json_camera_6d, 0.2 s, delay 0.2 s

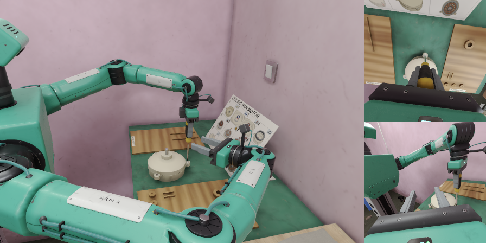R 60 73 792, -80 -23 56, 60 -32 73, 50. L 29 48 1019, -4 91 41, 17 41 -90, 29. Base. Camera 651, 2 -91 -41
{"right": {"position": [0.060, 0.073, 0.792], "rotation": [-0.004, -0.919, -0.393, 0.605, -0.316, 0.731], "gripper": 0.050}, "left": {"position": [0.029, 0.048, 1.019], "rotation": [0.985, -0.035, 0.169, 0.168, 0.411, -0.896], "gripper": 0.029}, "base": [0.000, 0.000, 0.000]}

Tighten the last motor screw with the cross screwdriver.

{"right": {"position": [0.059, 0.073, 0.791], "rotation": [-0.005, -0.920, -0.393, 0.605, -0.316, 0.731], "gripper": 0.050}, "left": {"position": [0.030, 0.046, 1.017], "rotation": [0.581, -0.314, 0.751, 0.813, 0.259, -0.521], "gripper": 0.019}, "base": [0.000, 0.000, 0.000]}
